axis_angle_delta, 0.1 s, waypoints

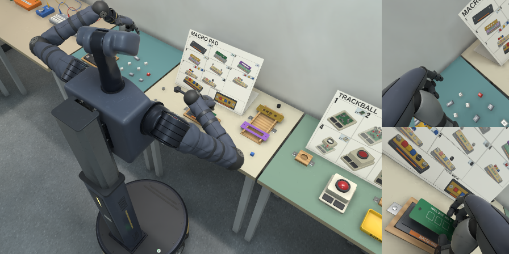R 450 -99 50, 0 0 -100, 100 -4 0, 23, tips 16 20 107, 17 73 107, 6 43 69, -10 41 61, -22 40 55. L 480 381 262, 0 0 -100, -98 17 0, 72, tips 15 12 123, 15 -105 124, 6 -44 75, -10 -40 66, -22 -39 60. Base. Camera -413 -671 1236, 50 37 -78, 59 -80 -1

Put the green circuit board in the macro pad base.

right position: -0.1 0.2 -1.2; rotation: -0.01 0.13 -0.99 1.0; gripper: 0.8; thumb: 0.0 0.3 -0.1; index: 0.0 -0.3 -0.1; middle: 0.0 0.0 0.1; ring: 0.0 0.0 0.1; little: 0.0 0.0 0.0
left position: 0.0 -0.1 0.0; rotation: 0.00 -1.00 0.01 0.2; gripper: 7.2; thumb: 0.0 0.0 0.0; index: 0.0 0.0 0.1; middle: 0.0 0.0 0.0; ring: 0.0 0.0 0.0; little: 0.0 0.0 0.0
base: 0.0 0.0 0.0
